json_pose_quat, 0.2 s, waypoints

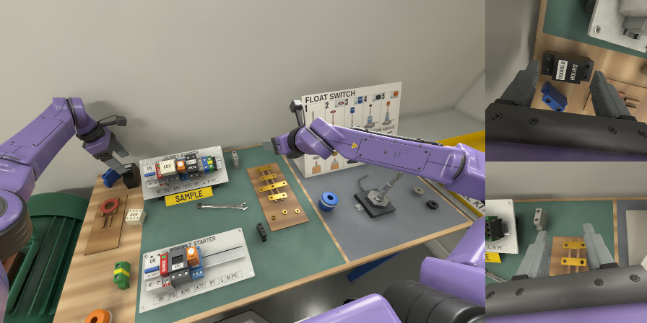R 554 -247 179, 75 16 -64, 20 -98 0, 46. L 691 251 98, 1 -21 -98, -100 -5 0, 71. Base. Camera 128 -22 585, 67 -19 -72, -28 -96 0
{"right": {"position": [0.554, -0.247, 0.179], "rotation": [0.044, -0.901, -0.090, -0.421], "gripper": 0.046}, "left": {"position": [0.691, 0.251, 0.098], "rotation": [0.070, 0.720, -0.686, 0.076], "gripper": 0.071}, "base": [0.000, 0.000, 0.000]}

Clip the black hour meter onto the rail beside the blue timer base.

{"left": {"position": [0.690, 0.251, 0.090], "rotation": [0.074, 0.720, -0.685, 0.078]}, "base": [0.000, 0.000, 0.001]}
